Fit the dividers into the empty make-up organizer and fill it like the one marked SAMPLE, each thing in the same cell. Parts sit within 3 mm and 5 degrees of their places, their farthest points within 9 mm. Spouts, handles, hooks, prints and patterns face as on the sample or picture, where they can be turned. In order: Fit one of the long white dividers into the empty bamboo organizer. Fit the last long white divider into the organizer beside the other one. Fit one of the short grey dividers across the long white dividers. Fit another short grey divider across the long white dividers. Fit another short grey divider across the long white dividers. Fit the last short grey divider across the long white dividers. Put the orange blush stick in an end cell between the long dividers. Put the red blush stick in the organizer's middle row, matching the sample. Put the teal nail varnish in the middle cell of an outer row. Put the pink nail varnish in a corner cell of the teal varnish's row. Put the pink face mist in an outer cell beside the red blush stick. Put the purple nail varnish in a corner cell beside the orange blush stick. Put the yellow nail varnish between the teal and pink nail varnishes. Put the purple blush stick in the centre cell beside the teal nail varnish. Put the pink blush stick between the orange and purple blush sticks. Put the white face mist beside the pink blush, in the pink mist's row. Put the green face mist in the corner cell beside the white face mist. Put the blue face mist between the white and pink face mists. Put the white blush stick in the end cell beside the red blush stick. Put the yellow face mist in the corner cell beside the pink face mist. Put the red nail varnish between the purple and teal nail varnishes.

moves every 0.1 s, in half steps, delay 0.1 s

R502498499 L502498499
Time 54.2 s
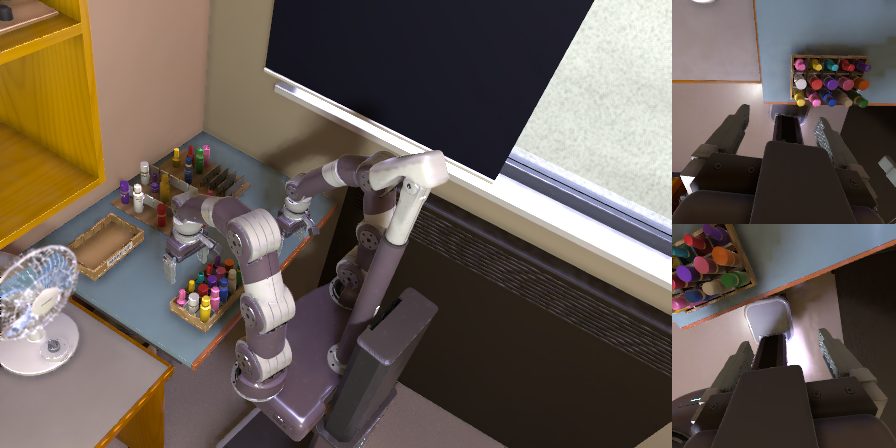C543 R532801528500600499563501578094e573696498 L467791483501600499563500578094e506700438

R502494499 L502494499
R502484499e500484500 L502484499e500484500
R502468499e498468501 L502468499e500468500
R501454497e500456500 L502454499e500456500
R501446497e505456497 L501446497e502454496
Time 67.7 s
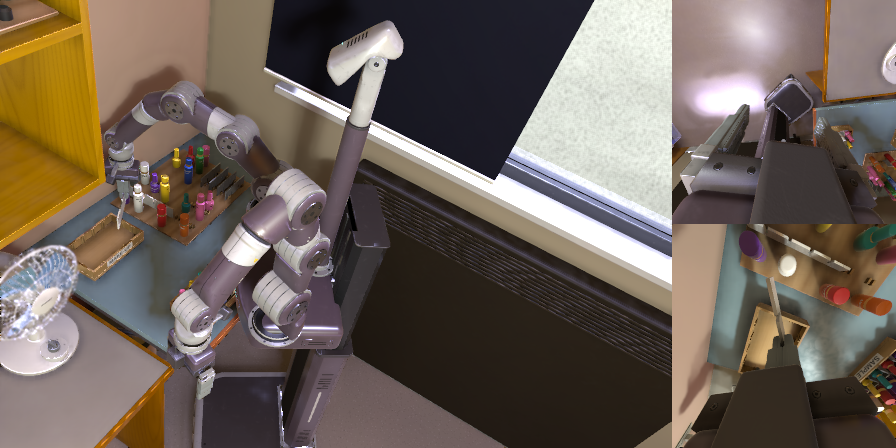C543 R403818566501600501600499504003e450710554 L484772399499600500432500573094e523669435

R461516375504556500500
R461526383504554500500
R467544403504544502500
R476556428502534503500
R488556458499520503500
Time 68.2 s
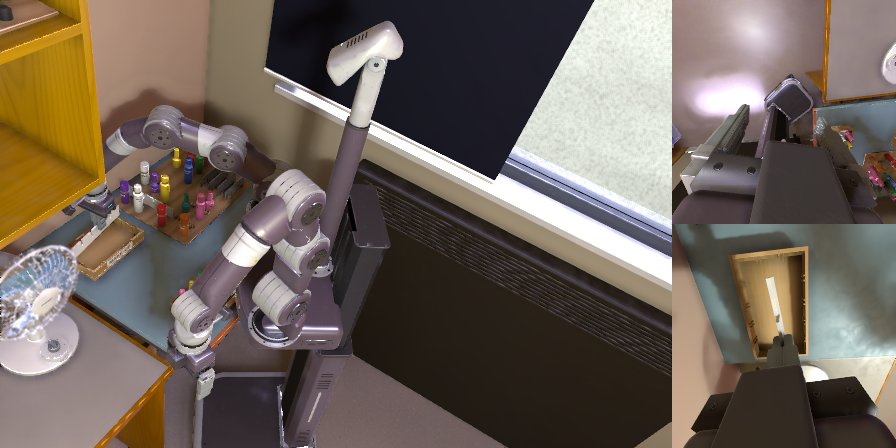C543 R394826537503600505592500460003e443718536 L484772398499600500432500573094e523669435

R495544482
R500524496
R502508499
hold
hold
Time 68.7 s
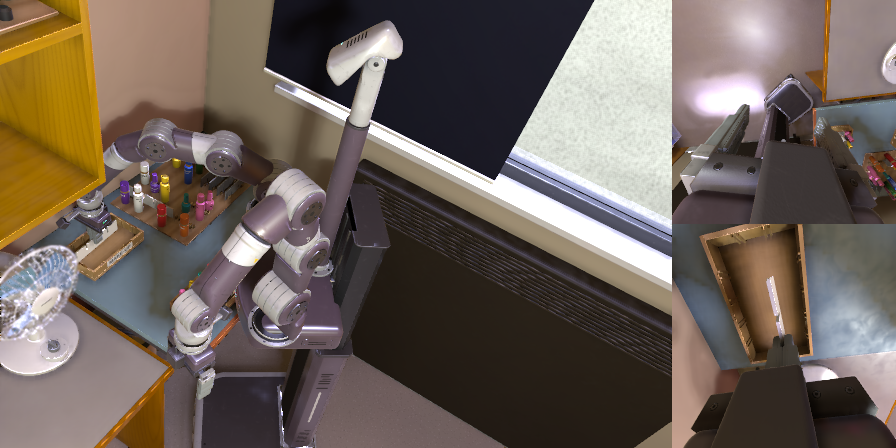C543 R393834534502600504589500455003e440726532 L485772399499600500432500573094e523669435

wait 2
R501498502
R500500504
hold
R503498501
hold
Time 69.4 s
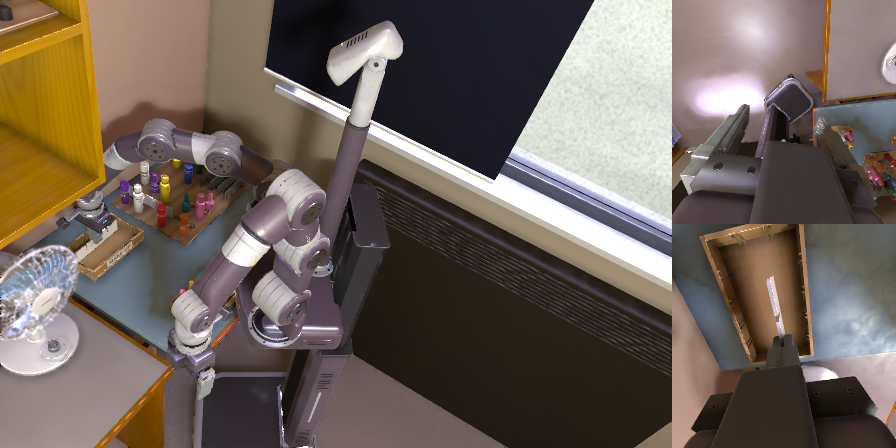C543 R392834534502600504589500455003e440726533 L485772398499600500432500573094e523669435

hold
R507500512
R515502524
R521502534
R526502538
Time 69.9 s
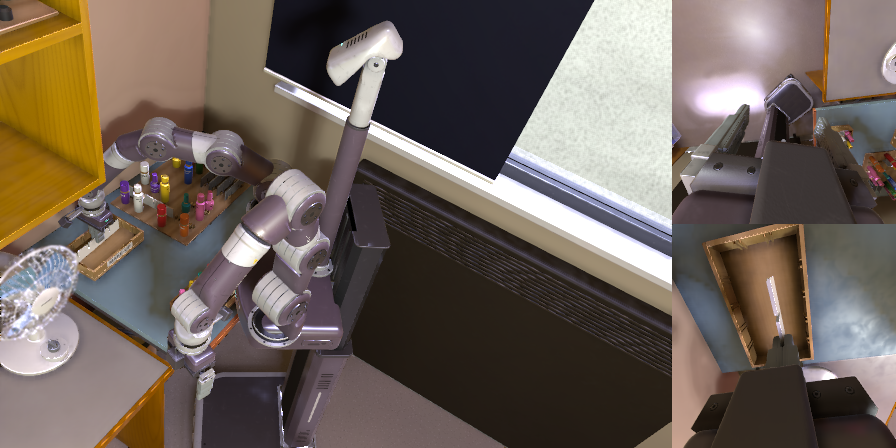C543 R394834536502600504589501455003e440725534 L484772398499600500432500573094e523669435

R526502541
R525504539
R517510527
R511514514
R506510506
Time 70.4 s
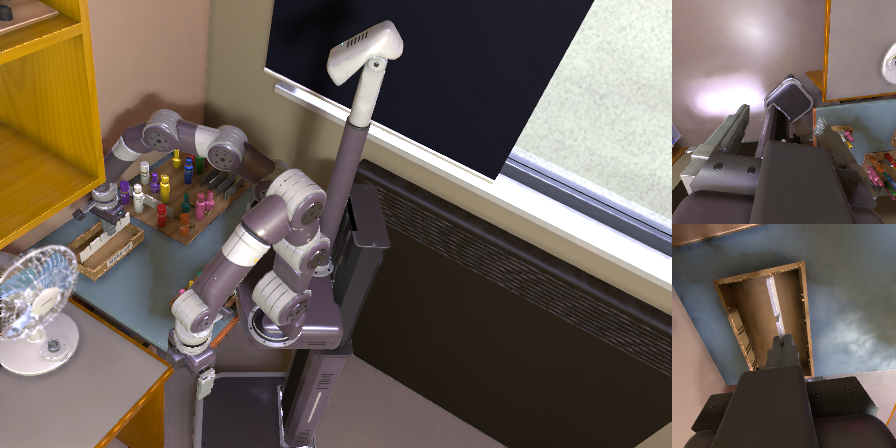C543 R399836546502600504589500455003e442724540 L485772399499600500432500573094e523669435

hold
hold
hold
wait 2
R500502500
R500504500
